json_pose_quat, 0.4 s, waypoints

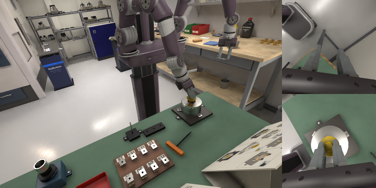R 416 -1 974, 15 39 -91, 94 -34 1, 20. L 295 389 1060, -1 0 -100, 78 62 -1, 40. Base. Camera 874 -485 1420, -78 32 -54, 45 89 -12
{"right": {"position": [0.416, -0.001, 0.974], "rotation": [0.120, -0.798, -0.563, -0.179], "gripper": 0.020}, "left": {"position": [0.295, 0.389, 1.060], "rotation": [0.003, -0.433, -0.901, 0.001], "gripper": 0.040}, "base": [0.000, 0.000, 0.000]}

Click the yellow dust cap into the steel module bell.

{"right": {"position": [0.415, 0.003, 0.973], "rotation": [0.123, -0.796, -0.565, -0.181], "gripper": 0.010}, "left": {"position": [0.295, 0.388, 1.061], "rotation": [0.002, -0.436, -0.900, 0.000]}, "base": [0.000, 0.000, 0.001]}
